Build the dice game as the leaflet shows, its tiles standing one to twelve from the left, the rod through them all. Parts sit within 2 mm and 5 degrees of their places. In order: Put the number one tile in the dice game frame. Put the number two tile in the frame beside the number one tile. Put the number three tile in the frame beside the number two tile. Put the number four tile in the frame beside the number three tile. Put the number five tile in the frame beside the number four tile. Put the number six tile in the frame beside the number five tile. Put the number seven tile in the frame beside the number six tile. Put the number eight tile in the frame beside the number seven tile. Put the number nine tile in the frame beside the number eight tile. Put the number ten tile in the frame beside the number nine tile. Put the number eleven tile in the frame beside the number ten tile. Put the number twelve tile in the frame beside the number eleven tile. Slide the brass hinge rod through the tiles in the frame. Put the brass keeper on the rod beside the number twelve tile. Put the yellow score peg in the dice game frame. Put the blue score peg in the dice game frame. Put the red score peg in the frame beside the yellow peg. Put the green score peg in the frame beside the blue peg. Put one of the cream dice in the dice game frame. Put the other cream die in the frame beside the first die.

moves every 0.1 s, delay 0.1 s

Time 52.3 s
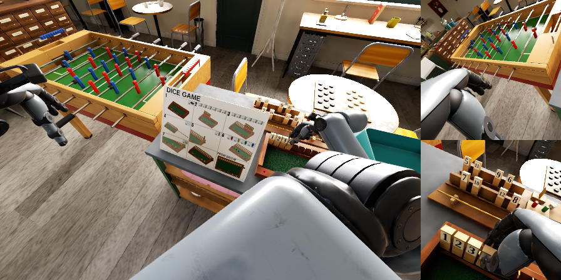C554 R589638348459590487533528590015t517531624i525563624m506562625r486543556e597597242 L407571309501600499556499417096t517513622i529394623m506393625r482393621e375556217 E466554

R504480524t500492500m500509500r500499505
R500484539500501500500m500505500r500499505
R495491548r500499505
R490497552500501500500r500499505e505498550
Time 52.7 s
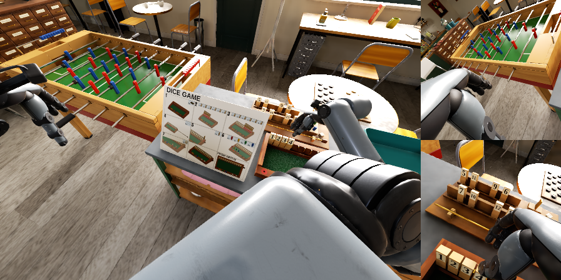C554 R590631361459590488534528590033t517522624i526572624m506572625r487541562e601597257 L407571309500600499556499417096t517513622i529394623m506393625r482393621e375556217 E466554

R489500552500502500500
R489500552500502500500
R488500552
R488500552500502500500
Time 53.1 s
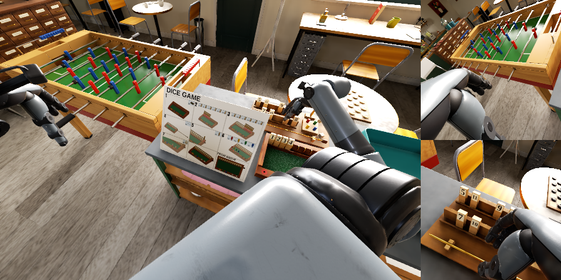C554 R586630383458590487535529589034t517522624i526572624m506572625r487541566e600595280 L407571309500600499556499417096t517513622i529394623m506393625r482393621e375556217 E466554

R488501552
R488501553
R488501552501501499500
R488501551501502499500
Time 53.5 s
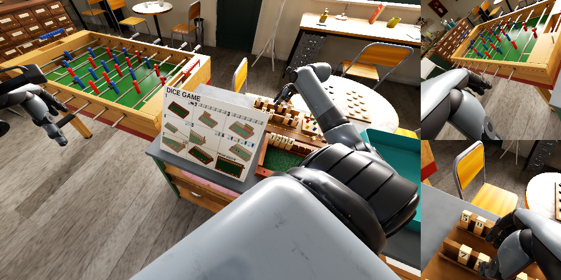C554 R581630406458590487537530588034t517522624i526572624m506572625r487541566e592591303 L407571309500600499556499417096t517513622i529394623m506393625r482393621e375556217 E466554

R487505548
R485510542500501499500
R486514526
R489516510
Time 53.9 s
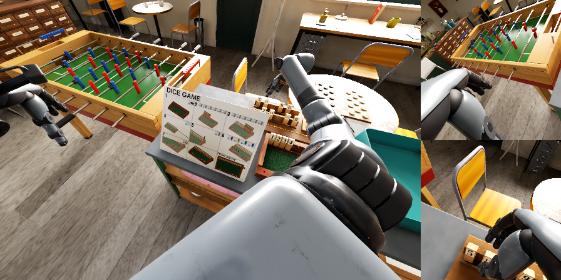C554 R576632426458590488539530587034t517522624i526572624m506572625r487541566e578585320 L407571309500600499556499417096t517513622i529394623m506393625r482393621e375556217 E466554

R494512501
hold
hold
R499501500
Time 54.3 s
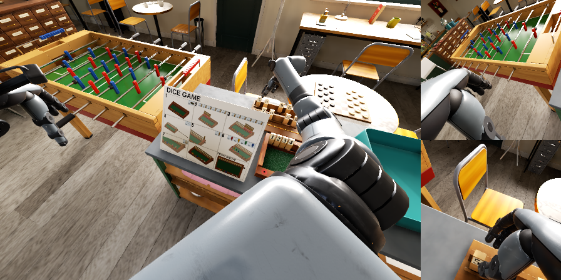C554 R574636427458590488539529587034t517522624i526572624m506572625r487541566e577586320 L407571309500600499556499417096t517513622i529394623m506393625r482393621e375556217 E466554

hold
hold
R497505499t500506500i500496500m500495500
R495510498500501501500
